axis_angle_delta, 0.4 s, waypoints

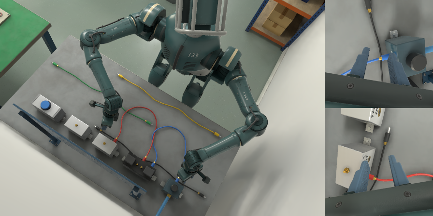R 561 -141 123, 30 -13 -95, -86 -46 -21, 37. L 564 340 123, 19 19 -96, 90 -42 10, 36. Base. Camera 788 196 1392, -34 -11 -94, -53 84 9

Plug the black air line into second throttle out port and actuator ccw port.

right position: 0.2 -2.3 -2.8; rotation: 0.21 -0.05 -0.98 19.4; gripper: 3.7
left position: 0.2 7.6 -2.8; rotation: -0.17 0.03 0.99 20.0
base: 0.0 0.0 0.0
